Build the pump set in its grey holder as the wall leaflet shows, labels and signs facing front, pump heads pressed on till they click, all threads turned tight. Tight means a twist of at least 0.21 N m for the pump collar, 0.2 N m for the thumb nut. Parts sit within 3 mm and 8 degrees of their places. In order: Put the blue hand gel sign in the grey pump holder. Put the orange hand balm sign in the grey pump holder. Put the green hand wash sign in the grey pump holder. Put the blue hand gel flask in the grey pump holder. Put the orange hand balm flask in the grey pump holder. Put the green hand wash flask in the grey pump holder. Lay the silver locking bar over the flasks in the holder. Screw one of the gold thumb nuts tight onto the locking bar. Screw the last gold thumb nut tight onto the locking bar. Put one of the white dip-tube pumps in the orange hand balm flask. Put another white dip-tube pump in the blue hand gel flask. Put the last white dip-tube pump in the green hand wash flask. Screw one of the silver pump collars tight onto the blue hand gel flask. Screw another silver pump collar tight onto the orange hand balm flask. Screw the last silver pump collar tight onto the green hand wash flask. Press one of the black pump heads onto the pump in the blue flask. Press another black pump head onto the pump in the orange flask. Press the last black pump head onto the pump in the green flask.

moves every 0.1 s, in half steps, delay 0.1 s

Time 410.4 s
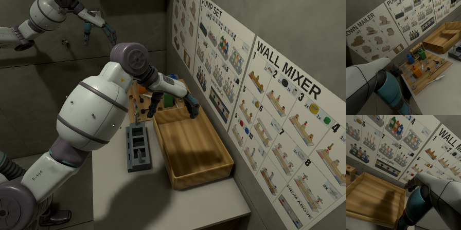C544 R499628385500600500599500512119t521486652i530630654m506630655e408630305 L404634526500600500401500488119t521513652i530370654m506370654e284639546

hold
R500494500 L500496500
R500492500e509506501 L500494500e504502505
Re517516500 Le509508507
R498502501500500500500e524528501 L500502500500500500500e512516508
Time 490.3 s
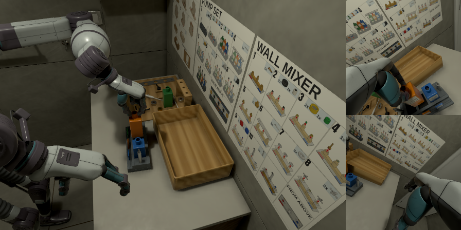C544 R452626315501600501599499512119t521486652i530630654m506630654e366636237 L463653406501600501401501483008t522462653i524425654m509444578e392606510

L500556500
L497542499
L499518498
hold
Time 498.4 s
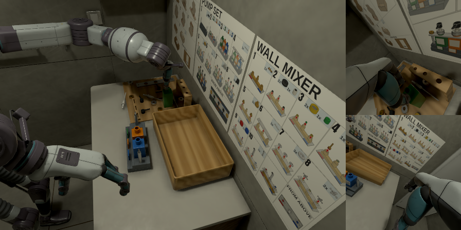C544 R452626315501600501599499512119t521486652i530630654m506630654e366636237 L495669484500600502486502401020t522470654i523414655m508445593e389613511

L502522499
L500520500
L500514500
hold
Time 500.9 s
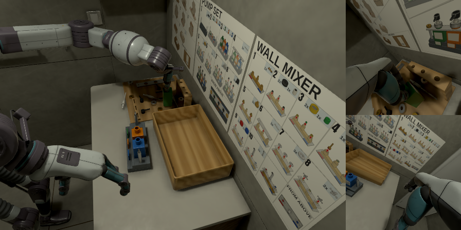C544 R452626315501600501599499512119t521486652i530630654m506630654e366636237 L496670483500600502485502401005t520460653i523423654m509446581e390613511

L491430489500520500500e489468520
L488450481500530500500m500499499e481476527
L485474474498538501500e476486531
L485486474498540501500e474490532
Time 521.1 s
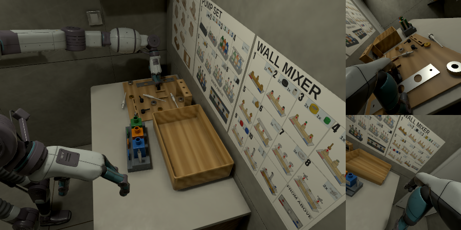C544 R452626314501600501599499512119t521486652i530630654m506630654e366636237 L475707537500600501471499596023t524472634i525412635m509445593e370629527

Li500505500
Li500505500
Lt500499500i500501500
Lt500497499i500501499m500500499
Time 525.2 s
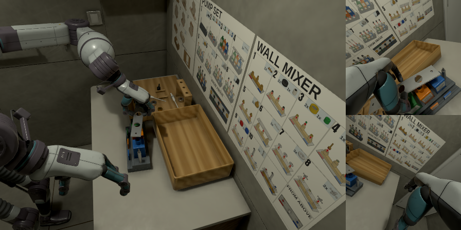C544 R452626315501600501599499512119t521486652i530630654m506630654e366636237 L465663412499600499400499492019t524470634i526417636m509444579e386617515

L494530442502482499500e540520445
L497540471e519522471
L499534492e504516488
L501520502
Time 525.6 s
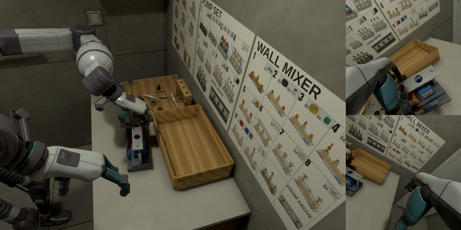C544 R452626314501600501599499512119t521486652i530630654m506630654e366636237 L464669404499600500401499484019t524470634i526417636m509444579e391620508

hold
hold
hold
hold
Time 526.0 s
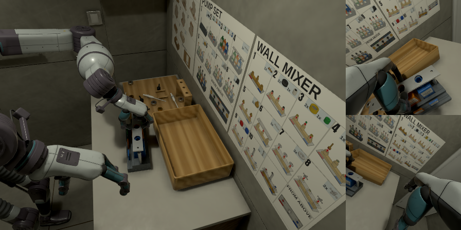C544 R452626315501600501599499512119t521486652i530630654m506630654e366636237 L464671404499600500401499484019t524470634i526417636m509444579e390621508

hold
hold
L499500503498498501500
L498504505495496498500
L496506506495494498500
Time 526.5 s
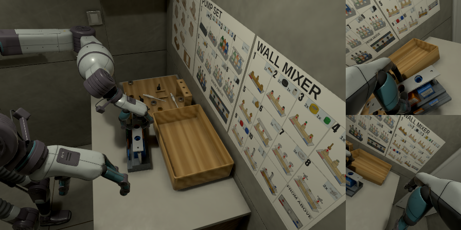C544 R452626315501600501599499512119t521486652i530630654m506630654e366636237 L464671405499600499401499483019t524470634i526417636m509444579e390621508

L498508505497496497500
L499510503
L500512500
L499512498
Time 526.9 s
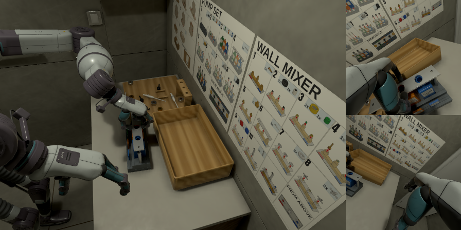C544 R452626315501600501599499512119t521486652i530630654m506630654e366636237 L464672405501600497402500481019t524470634i526416636m509444579e389623509

L499500498
hold
hold
hold
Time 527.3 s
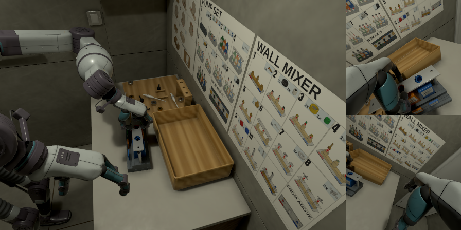C544 R452626315501600501599499512119t521486652i530630654m506630654e366636237 L464672405501600497402500481019t524470634i526416636m509444579e389623509

hold
hold
L502498499
L501494497498500501500
L501496497
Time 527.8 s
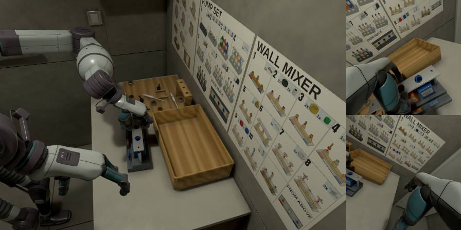C544 R452626315501600501599499512119t521486652i530630654m506630654e366636237 L464672405501600496402500481019t524470634i526416636m509444579e389623509

L500502500
L500508500
L500510500
L500510500
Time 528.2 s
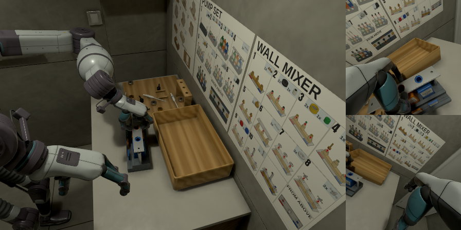C544 R452626315501600501599499512119t521486652i530630654m506630654e366636237 L464673405500600496402500481019t524470634i526417636m509444579e389624509

L500512500
L500512500
L500512500
L498510501
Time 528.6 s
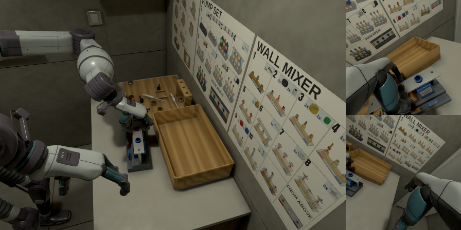C544 R452626315501600501599499512119t521486652i530630654m506630654e366636237 L464676405501600496402500481019t524470634i526417636m509444579e388625509

L498510501
L500510500
L500510500
L500508500
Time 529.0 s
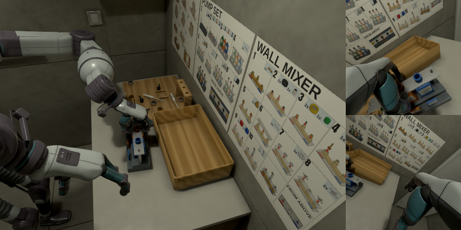C544 R452626315501600501599499512119t521486652i530630654m506630654e366636237 L464678405500600496402500481019t524470634i526417636m509444579e388627509

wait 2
L500502500t500497499i500504499
Lt500501500i500501500
Li500499500
Lt500501500
L500502500t500502500i500498500
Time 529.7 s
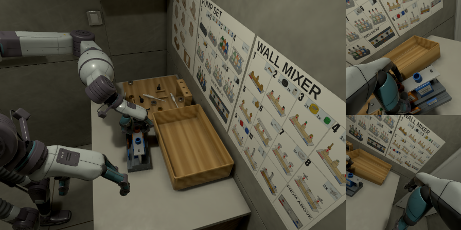C544 R452626315501600501599499512119t521486652i530630654m506630654e366636237 L464678405501600496402500481020t524471634i526416636m509444579e388627509

Li500498500
Lt500504500i499495500
Lt500502500i499495500m500501503
Lm500501507
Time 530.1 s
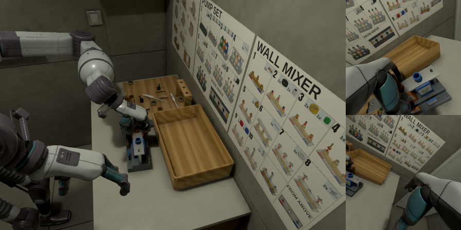C544 R452626315501600501599499512119t521486652i530630654m506630654e366636237 L464679405500600496402500481025t524474634i526412636m509444579e388627509

Lt500499499m500502509
Lm500501509
Li500500499m500500507
hold
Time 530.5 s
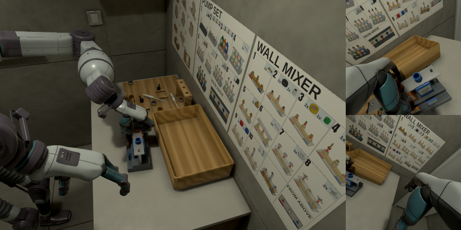C544 R452626315501600501599499512119t521486652i530630654m506630654e366636237 L464679405501600496402500481025t524474633i525410635m509446590e388627509

hold
L500486500
L500470500e504480500
L500450500m500500501e507470501
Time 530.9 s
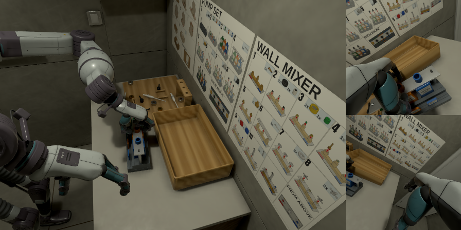C544 R452626315501600501599499512119t521486652i530630654m506630654e366636237 L464677405501600496402500481025t524474633i525410635m509446592e388627509

L500442500e509468501
L500450500e508476499
L500462500e506480498
L500480500
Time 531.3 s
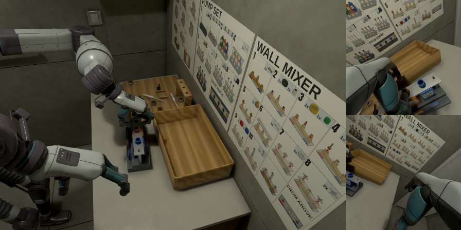C544 R452626315501600501599499512119t521486652i530630654m506630654e366636237 L464666405501600496402500481025t524474633i525410635m509446593e389621509

hold
hold
hold
Li499500501
Lt500502504i499496507m499500505
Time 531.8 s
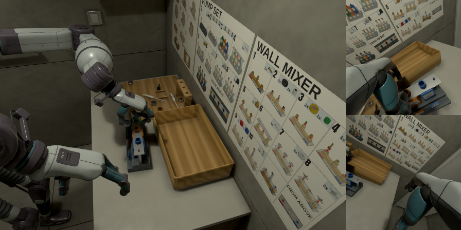C544 R452626315501600501599499512119t521486652i530630654m506630654e366636237 L464665405501600496402500481025t524474633i525410635m509446593e390620509

Lt500512515i501484517m499498524
Lt502528519i503470518m498472550
Lt499533514i506468510m500433554
Lt498526505i506482503m501435535
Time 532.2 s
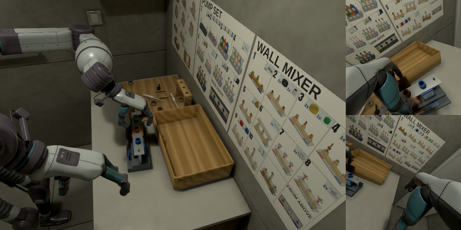C544 R452626315501600501599499512119t521486652i530630654m506630654e366636237 L464665405501600496402500481063t525493651i526385654m507434632e390620509

Lt497513499i506495500m503453511
Lt498506499i504497500m502479500
hold
hold
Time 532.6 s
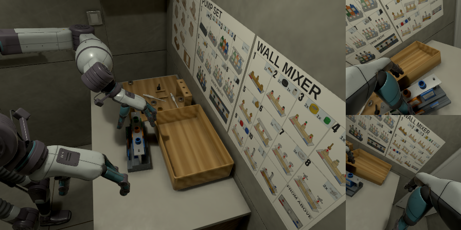C544 R452626315501600501599499512119t521486652i530630654m506630654e366636237 L464665405501600496402500481119t522513652i533372654m509371655e390620509

hold
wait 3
Lt500497501i500501501
L500492500t500494501i500506501m500503500
L501484502t500493501i500508501m500505500
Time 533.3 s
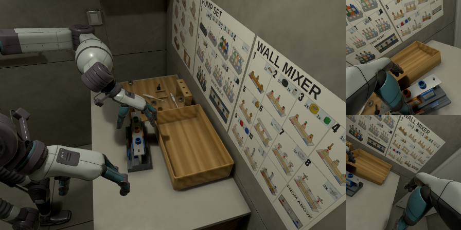C544 R452626315501600501599499512119t521486652i530630654m506630654e366636237 L464665405500600496402500481119t521512652i533371654m509370655e390620509

L505482517500504500500t500494501i500504500
L510490535500508500500t500495500i501499498m500505500
L516500552500512500500t500496500i501500498m500505500
L518508562500514500500t500496500i500503498m500505500
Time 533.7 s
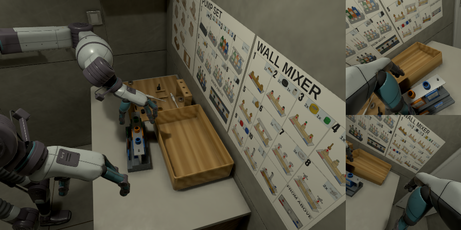C544 R452626314501600501599499512119t521486652i530630654m506630654e366636237 L466662411500600496401500486104t522503653i534381656m509377655e386618514

L520510565502514499500t500496500i500500499m500505500e462494545
L520510565501514497500t500495500i500502499m500505500e462490545
L522508565499514498500t500495500i500504500m500505500
L519512563500514500500t500495500m500505500
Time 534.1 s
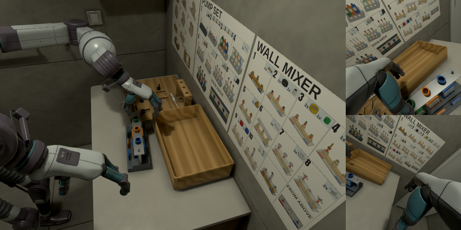C544 R452626315501600501599499512119t521486652i530630654m506630654e366636237 L470664424500600497400500497094t522498653i534384655m509383655e378617523

L521508563500514500500t500496500i500505500m500505500
L521510563499514498500t500496500i500504500m500505500
L522510565499514498500t500496500i500504500m500505500e463494532
L520510565501514497500t500496500i500505500m500505500e466492529
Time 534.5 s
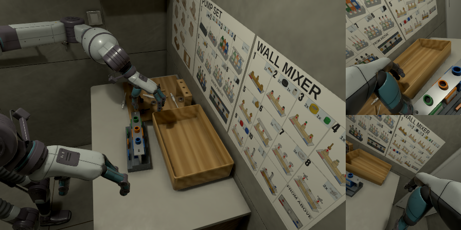C544 R452626315501600501599499512119t521486652i530630654m506630654e366636237 L474666436500600498400501506084t522494653i533389655m509389655e373617528

L520508565501514497500t500496500m500505500e469492525
L519514563500514500500t500496500i500505500m500505500
L521510563500516500500t500496500i500505500m500505500
L522510565501514497500t500496500i500505500m500505500
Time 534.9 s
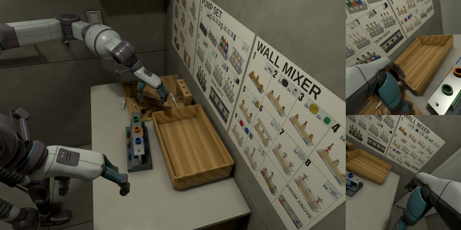C544 R452626315501600501599499512119t521486652i530630654m506630654e366636237 L478668449501600499401501516074t522489653i533395655m509395655e367616533

L519512563501514497500t500496500i500505500m500505500
L519516563500514500500t500496500i500505500m500505500
L520522561500514500500t500496500i500505500m500505500e483498511
L518530555501512497500t500496500i500505500m500505500e487502510
